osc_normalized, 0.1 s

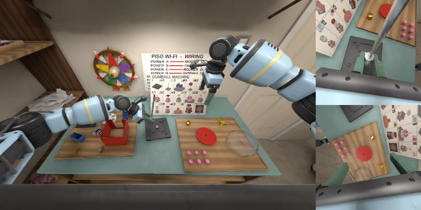R 529 -228 306, 0 0 -100, 99 -11 0, 110. L 515 38 128, 9 -68 -73, -99 -12 -1, 20. Base. Head 0 44. Camera 121 0 627, 72 0 -70, 0 -100 0

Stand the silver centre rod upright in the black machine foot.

[0.000, 0.000, 0.000, 0.000, 0.000, 0.000, -1.00, 0.018, -0.070, -0.085, -0.058, 0.000, 0.003, 1.00, 0.000, 0.000, 0.000, 0.000, 0.000]
